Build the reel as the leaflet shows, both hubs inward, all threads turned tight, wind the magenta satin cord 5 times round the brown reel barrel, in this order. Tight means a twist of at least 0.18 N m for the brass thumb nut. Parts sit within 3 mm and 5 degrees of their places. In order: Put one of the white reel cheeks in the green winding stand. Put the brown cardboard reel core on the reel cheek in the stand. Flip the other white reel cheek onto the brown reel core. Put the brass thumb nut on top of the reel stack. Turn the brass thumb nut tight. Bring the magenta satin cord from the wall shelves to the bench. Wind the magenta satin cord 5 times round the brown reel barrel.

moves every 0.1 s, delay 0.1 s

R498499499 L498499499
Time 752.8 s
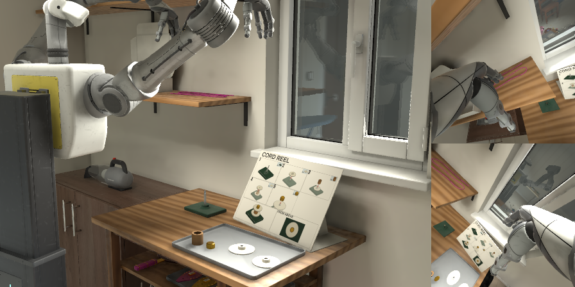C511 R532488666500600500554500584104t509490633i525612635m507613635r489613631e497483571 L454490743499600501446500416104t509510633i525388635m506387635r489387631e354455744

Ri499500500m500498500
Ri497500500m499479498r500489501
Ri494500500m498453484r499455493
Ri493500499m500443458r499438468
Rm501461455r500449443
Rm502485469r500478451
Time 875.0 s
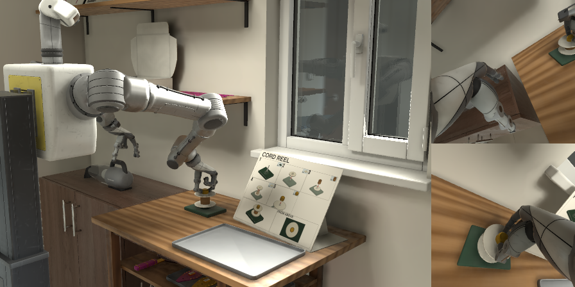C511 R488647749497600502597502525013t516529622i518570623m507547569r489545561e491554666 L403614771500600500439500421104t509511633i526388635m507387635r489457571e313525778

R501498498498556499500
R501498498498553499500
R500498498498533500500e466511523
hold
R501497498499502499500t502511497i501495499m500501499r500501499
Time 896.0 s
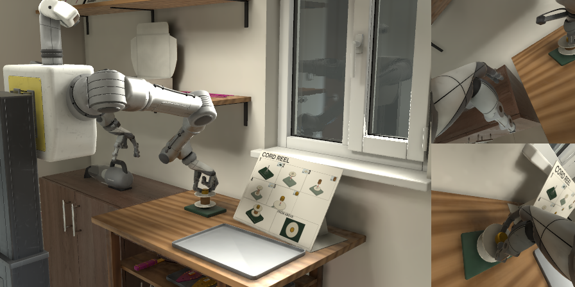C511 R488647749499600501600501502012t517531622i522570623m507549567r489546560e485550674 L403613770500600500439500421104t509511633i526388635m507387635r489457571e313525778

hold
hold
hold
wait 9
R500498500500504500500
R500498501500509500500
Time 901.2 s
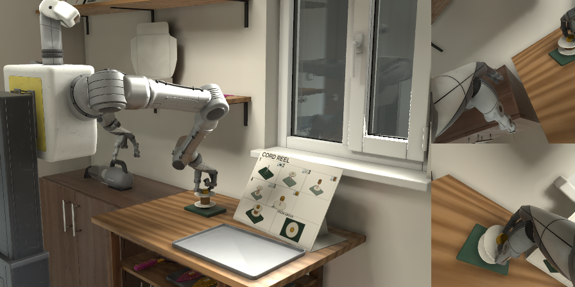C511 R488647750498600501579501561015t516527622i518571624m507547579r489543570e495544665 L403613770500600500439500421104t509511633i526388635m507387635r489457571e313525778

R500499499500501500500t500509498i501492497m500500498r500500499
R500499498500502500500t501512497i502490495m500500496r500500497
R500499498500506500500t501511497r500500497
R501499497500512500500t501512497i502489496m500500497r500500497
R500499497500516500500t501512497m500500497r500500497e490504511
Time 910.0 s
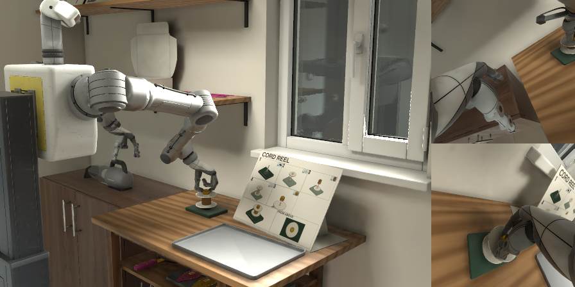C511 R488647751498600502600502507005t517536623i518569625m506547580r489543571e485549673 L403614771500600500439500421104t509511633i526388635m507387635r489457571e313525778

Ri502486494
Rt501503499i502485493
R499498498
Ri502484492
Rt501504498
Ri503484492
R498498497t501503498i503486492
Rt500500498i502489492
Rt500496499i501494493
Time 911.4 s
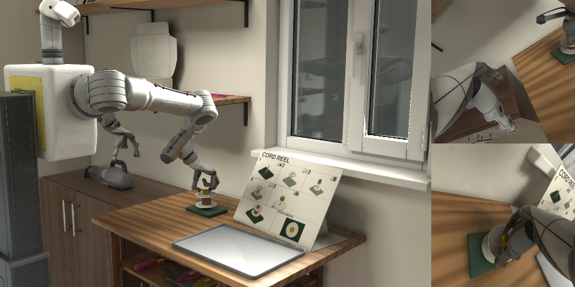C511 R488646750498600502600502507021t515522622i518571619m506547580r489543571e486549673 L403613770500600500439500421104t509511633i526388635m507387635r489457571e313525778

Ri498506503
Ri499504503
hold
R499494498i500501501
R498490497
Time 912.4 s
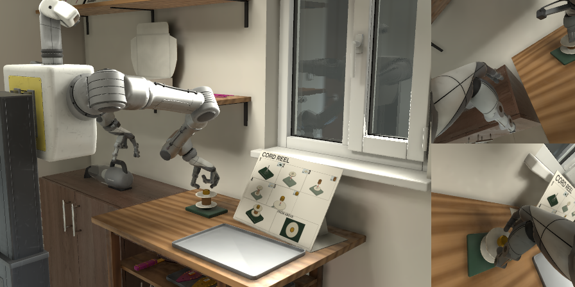C511 R488642750498600502599502512026t515521622i517580623m506547580r489543571e488546672 L403614771500600500439500421104t509511633i526388635m507387635r489457571e313525778

R500494498500488500500
R500495498501490500500
R500496498501493500500e503495498
R500497499
R499498499500499500500
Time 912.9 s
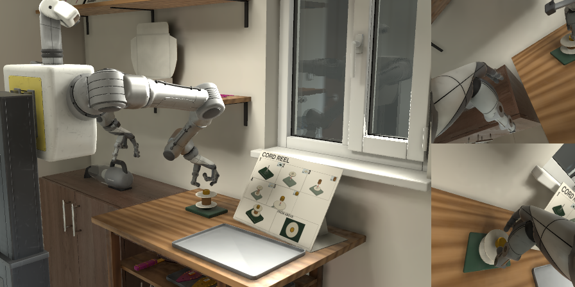C511 R488640750498600502595501530026t515521622i517580623m506547580r489543571e492543669 L403613771500600500439500421104t509511633i526388635m507387635r489457571e313525778

hold
hold
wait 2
R500500498
hold
R500500499
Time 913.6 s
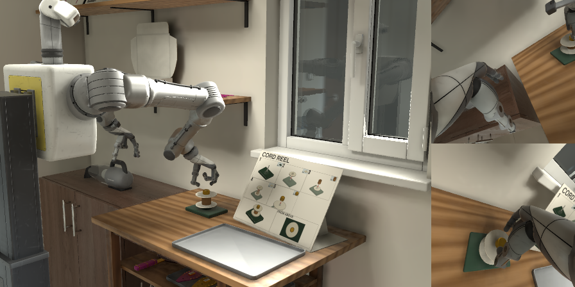C511 R488640750498600502595501531026t515521622i517580623m506547580r489543571e492542669 L403613771500600500439500421104t509511633i526388635m507387635r489457571e313525778

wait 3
Ri500501502m500500501
Rt499496505i500508507m500501510
Rt496485511i502519511m499510532
Rt495474510i505525509m499540549
Rt495475504i506519504m501555541
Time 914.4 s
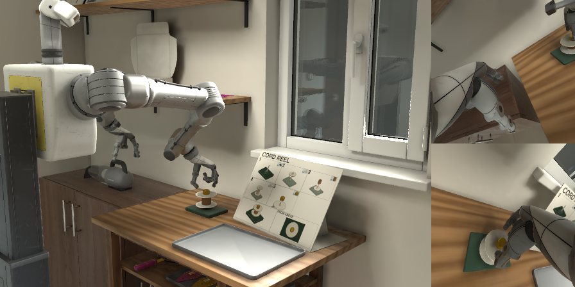C511 R488640750498600502595501531058t511506633i519601635m505559617r489543571e491543669 L403613771500600500439500421104t509511633i526388635m507387635r489457571e313525778

Ri505511500m501551519
Ri504504499m501528503
Rm501512499
Rt500499500
Rt501506501i501501500m500496500
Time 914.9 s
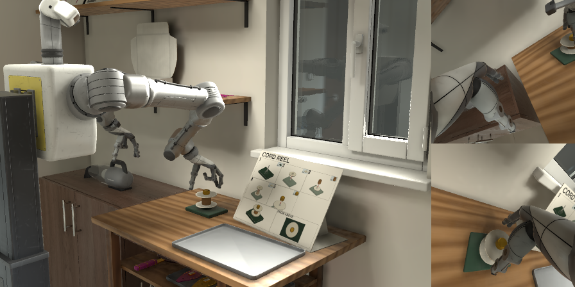C511 R488640750498600502595501531103t509491633i525609636m507612635r489543571e491543669 L403613771500600500439500421104t509511633i526388635m507387635r489457571e313525778

R500499498500499500500t501510501i501497499m500491500
Rt502512500i500494499m500489500
R500499497500498500500t502510500i500491499m500490500
R500499497500498500500t502510500i500491500m500490500
R500500497500498500500t502510500i500491500m500489500
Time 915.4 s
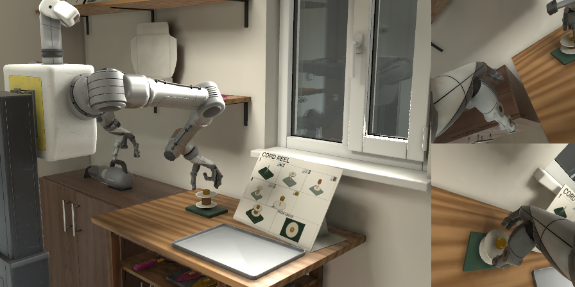C511 R488640750498600502594501534075t511506634i526598635m507597635r489543571e492542668 L403613771500600500439500421104t509511633i526388635m507387635r489457571e313525778

R500500497500498500500t502510500i500490500m500489500
R500499497500497500500t502510500i500490500m500489500
R500499497500497500500t501509500i500489500m500495500
R501500497500497500500t500502500i500495500m500495500
R500500497500496499500t500502500i500495500m500496500
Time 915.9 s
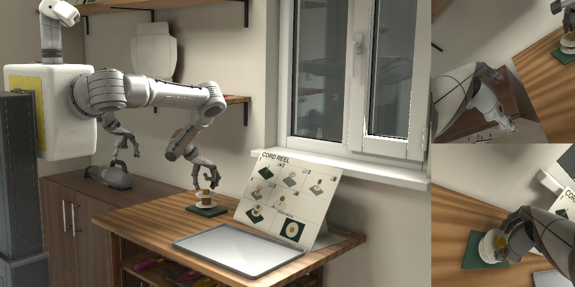C511 R488641749498600501592501538047t514520634i525583635m507583635r489543571e493542667 L403613771500600500439500421104t509511633i526388635m507387635r489457571e313525778

R500499497500496499500t500501500i500498500m500498500
R500499497500496500500t501512498i500493499m500495498r500501498
R500500496500497500500t500501500i500499500m500499500r500500501
R500500496500497500500t500504500i500497500m500497500r500500501
R500500497500497500500t499495501i500502500m500502501
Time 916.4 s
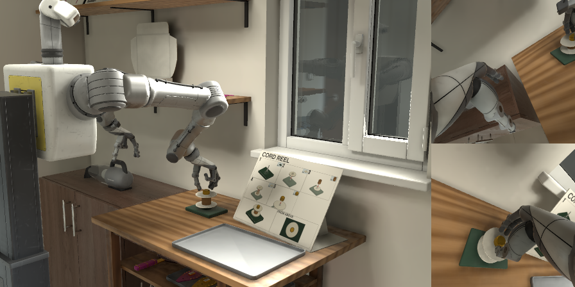C511 R488641748499600501590500544037t514525633i525578635m507579635r489543571e494542666 L403613771500600500439500421104t509511633i526388635m507387635r489457571e313525778

R500500498500497500500i500501500
R500499497500498500500
R501499497500498500500t500499500
hold
R500499498500499500500
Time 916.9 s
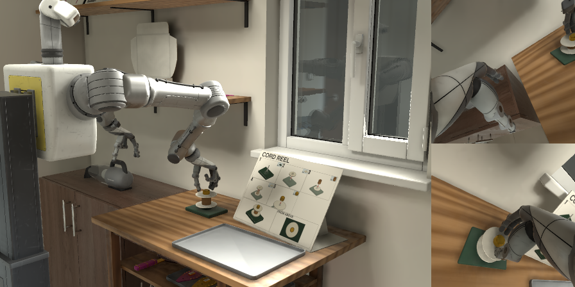C511 R488641748499600500588500548042t514522634i526579635m507580635r489543572e495542665 L403613771500600500439500421104t509511633i526388635m507387635r489457571e313525778

R499499498500499500500
R499500498
R500503498500499500500
R500505499
R500505499
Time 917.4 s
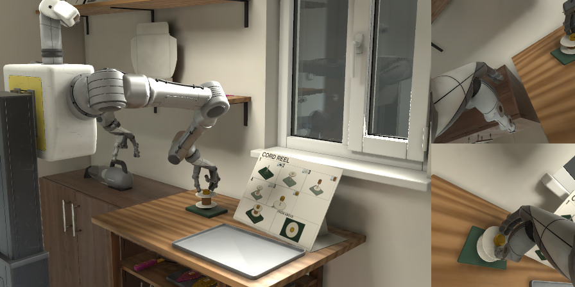C511 R488643747499600500587501550042t514522634i526579635m507580635r489543572e495543665 L403613771500600500439500421104t509511633i526388635m507387635r489457571e313525778

R500504499
R500501498
Re498499503
hold
hold
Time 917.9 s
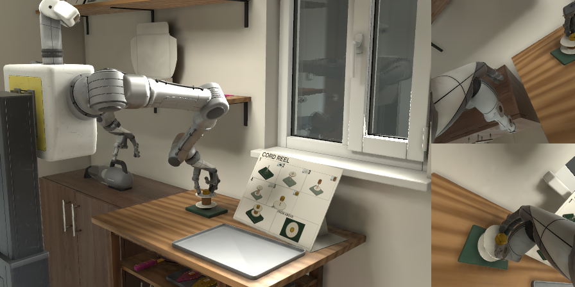C511 R488644747499600500587500550042t514522634i526579635m507580635r489543572e495543665 L403614771500600500439500421104t509511633i526388635m507387635r489457571e313525778

Rt500503500i500497500m500497500
Rt501506500i500494500m500494500
Rt501509500i500491500m500491500
Rt502510500i500490500m500490500
Rt499500500i500499500m500499500
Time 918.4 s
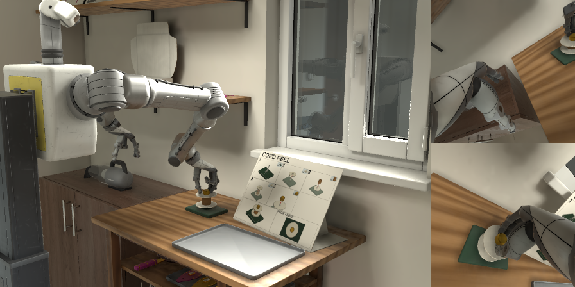C511 R488644747500600500587500550028t515529634i526573636m507574636r489543572e495543665 L403613771500600500439500421104t509511633i526388635m507387635r489457571e313525778

Rt500506498i499497499m500496498r500500498
Rt501517494i498492497m499491495r500500497
Rt502526490i498487495m499486494r500500497
Rt502523491i498487495r500500497
Rt502524491i498484495m500484494r500500497
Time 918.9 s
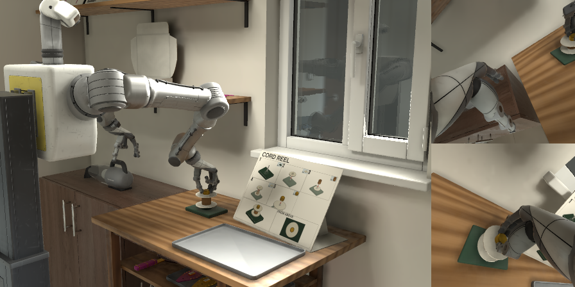C511 R488644747500600500587500550021t516535633i525572635m506573635r489544568e495543665 L403614771500600500439500421104t509511633i526388635m507387635r489457571e313525778

Rt502524491r500500497
Rt502524491r500500497
Rt502524491i498485496r500501497
Rt502524491r500501497
Rt502524490
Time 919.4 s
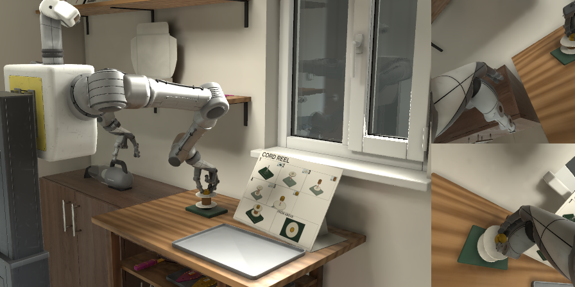C511 R488644747500600500587500550021t516535633i526571635m507572635r489544563e495543665 L403614771500600500439500421104t509511633i526388635m507387635r489457571e313525778

R499499498500502500500t501524490r500501498
R499499498500505500500t501524490
R499499498500508500500t501524491r500501499
R499499498500509500500t501524491r500501499
R499499498500507500500t501525490
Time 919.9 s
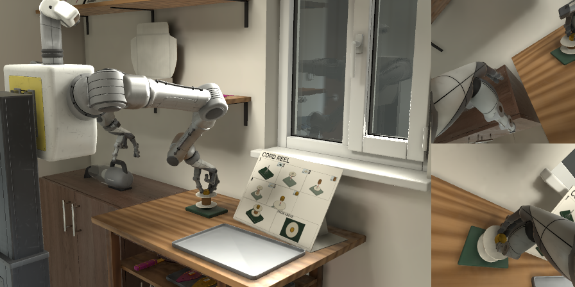C511 R488644747500600500591500541021t516534633i527570635m507572635r489546561e493544666 L403614771500600500439500421104t509511633i526388635m507387635r489457571e313525778

Rt502525490
R499499498500502500500t502525490
Rt502525490
Rt502525490
R499499498500502500500t502525490
R499499498500505500500t502525490
R499499498500507500500t502525491
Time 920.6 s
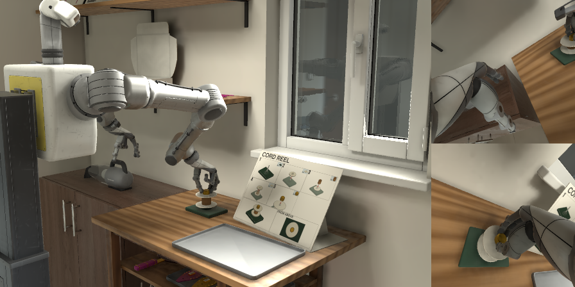C511 R488644747500600500592500538021t516534633i527570635m507572635r489546560e493545667 L403614771500600500439500421104t509511633i526388635m507387635r489457571e313525778

R499499498500508500500t502525491
R499499498500506500500t502525490
R499499497500504500500t502525490
Rt502525491
Rt502525491
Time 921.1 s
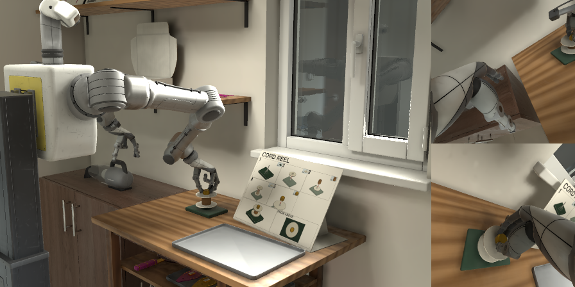C511 R488644748500600500596500529020t516534633i527569635m507573635r489546560e491546668 L403614771500600500439500421104t509511633i526388635m507387635r489457571e313525778

Rt502525491
R499499497500502500500t502525491
R499499497500504500500t502525490
R499499496500506500500t502525490e494501507
R500499496500507500500t502524490
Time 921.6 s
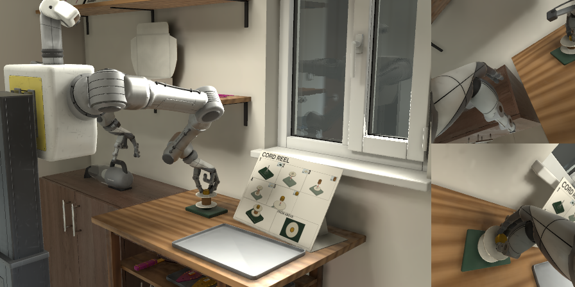C511 R488644748500600501597500524020t516535633i527569635m507573635r489546560e490546669 L403614771500600500439500421104t509511633i526388635m507387635r489457571e313525778

R500499496500506500500t502524490
R500499496500504500500t502524490
Rt502524491
Rt502524491
Rt502524491
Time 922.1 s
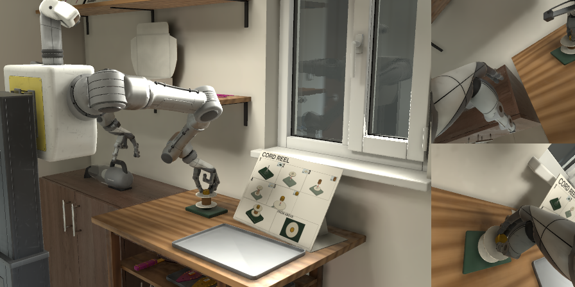C511 R488644748500600501598500520020t516535633i527569635m508573635r489546560e490546670 L403614771500600500439500421104t509511633i526388635m507387635r489457571e313525778

Rt502524491
Rt502524491
Rt502524491
Rt502524491
Rt502524491
Rt502524491
Rt502524491
Rt502524491
Rt502524491
Rt502524490
Rt502524490
Rt502524491
Rt502524491m499483493
Rt502524491
R500499498500500500500t502524491
Rt502524491
Rt503525490
Rt503525490
R500499498500500500500t503525490
Rt503525490i497489496
